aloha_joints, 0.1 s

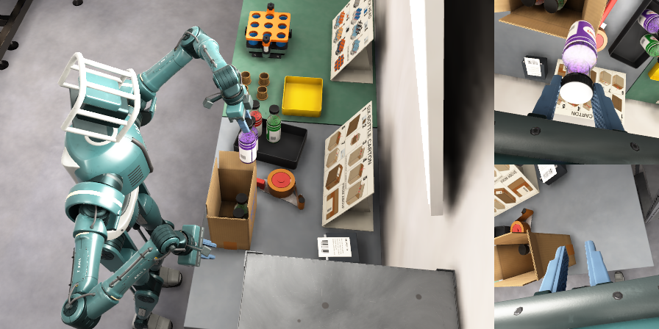R joints 72 84 -45 126 98 -79 49, 410 -295 1222, 48 30 -82, 0 -94 -35, 24. L joints 127 27 -91 87 108 -100 -119, 472 105 1342, 27 1 -96, 0 100 1, 39. Torso joints 498. Base. Camera 631 -1033 2703, -8 58 -81, 99 11 -2
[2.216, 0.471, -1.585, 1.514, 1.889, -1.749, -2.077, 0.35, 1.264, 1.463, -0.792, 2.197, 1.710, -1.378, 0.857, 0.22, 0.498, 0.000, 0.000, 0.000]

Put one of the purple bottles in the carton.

[2.224, 0.419, -1.573, 1.530, 1.911, -1.735, -2.025, 0.26, 1.265, 1.461, -0.792, 2.197, 1.709, -1.380, 0.859, 0.22, 0.498, 0.000, 0.000, 0.000]
